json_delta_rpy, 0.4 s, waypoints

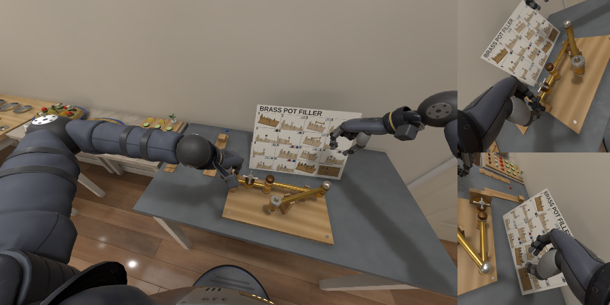R 540 -300 242, 0 0 -100, 70 71 0, 22, tips 15 29 124, 23 66 126, 7 65 125, -10 40 66, -22 39 60. L 415 50 174, 0 0 -100, -80 60 0, 6, tips 15 -32 124, 15 -61 125, 7 -45 63, -10 -42 56, -22 -42 51. Base. Camera 129 13 609, 67 11 -74, 16 -99 0

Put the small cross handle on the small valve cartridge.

{"right": {"position": {"x": -0.1, "y": -0.4, "z": -0.1}, "rotation": {"roll": 0.1, "pitch": 0.0, "yaw": -0.4}, "grip": 0.24, "thumb": {"thumb_x": 0.0, "thumb_y": -0.4, "thumb_z": -0.1}, "index": {"index_x": 0.0, "index_y": 0.3, "index_z": 0.0}, "middle": {"middle_x": 0.2, "middle_y": 0.5, "middle_z": 0.3}, "ring": {"ring_x": 0.0, "ring_y": -0.1, "ring_z": 0.0}, "little": {"little_x": 0.1, "little_y": 0.1, "little_z": 0.0}}, "left": {"position": {"x": -20.0, "y": -97.1, "z": 19.3}, "rotation": {"roll": -0.3, "pitch": 0.0, "yaw": 11.4}, "grip": 0.00, "thumb": {"thumb_x": 1.2, "thumb_y": -17.0, "thumb_z": -5.5}, "index": {"index_x": 3.0, "index_y": 18.7, "index_z": -6.9}, "middle": {"middle_x": 0.0, "middle_y": 0.0, "middle_z": -0.1}, "ring": {"ring_x": -0.2, "ring_y": 0.3, "ring_z": 0.0}, "little": {"little_x": 0.6, "little_y": 0.8, "little_z": 0.0}}}
